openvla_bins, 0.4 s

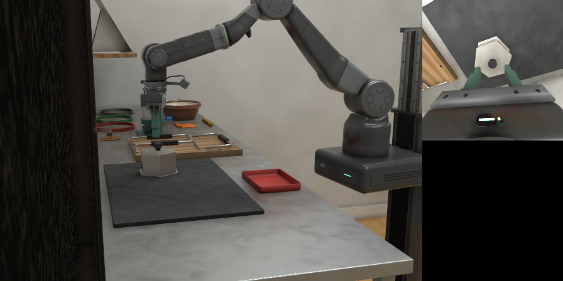R -162 -27 1511, 1 98 21, -2 21 -98, 54. Camera 429, 0 -98 -21

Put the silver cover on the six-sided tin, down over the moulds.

127 104 123 128 128 128 125
